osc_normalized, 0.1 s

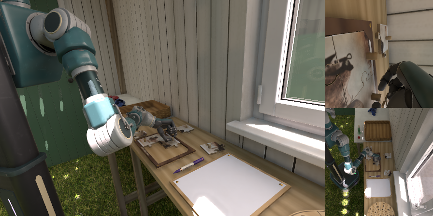R 330 -404 22, -26 -64 -72, 91 -41 4, 11, tips 17 27 107, 19 64 108, 7 43 66, -9 40 59, -21 40 53. Base. Camera -378 -584 422, 91 29 -30, 28 -96 -9

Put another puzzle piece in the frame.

[-0.011, -0.045, 0.102, 0.000, -0.001, 0.014, 0.74, 0.000, 0.000, 0.000, 0.000, 0.000, 0.000, 0.000, -0.001, 0.014, 0.001, 0.006, 0.018, 0.000, 0.000, 0.000, 0.000, 0.000, 0.000]
